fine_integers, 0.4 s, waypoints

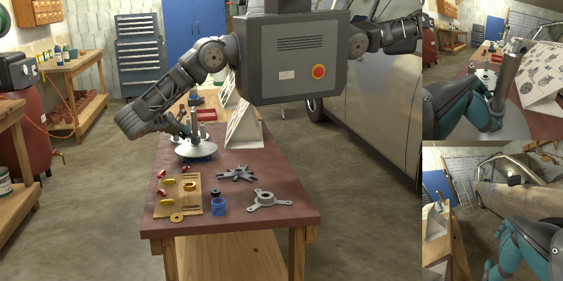R 510 -393 316, 56 35 -75, 53 -85 0, 34, tips 15 13 110, 16 81 111, 6 44 75, -10 40 66. L 490 234 94, 4 -69 -73, -100 -7 1, 24, tips 16 -19 124, 16 -71 126, 6 -45 63, -10 -43 55. Base. Camera -1190 548 704, 91 -21 -34, -25 -97 -6
50951,-39315,31556,-26562,-7662,-10114,3374,1523,1340,11002,1556,8055,11147,633,4371,7451,-1008,4013,6612,49013,23438,9376,18454,-17169,7224,2407,1613,-1857,12436,1592,-7073,12575,649,-4455,6282,-983,-4343,5536,0,0,0

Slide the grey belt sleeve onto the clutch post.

50911,-39273,31546,-26555,-7660,-10109,3355,1503,1416,10985,1555,8040,11144,633,4436,7404,-1008,4013,6621,48902,23625,8478,18483,-17168,7173,925,1830,-4076,11931,1779,-4751,11848,651,-4459,6277,-982,-4351,5538,-9,2,1
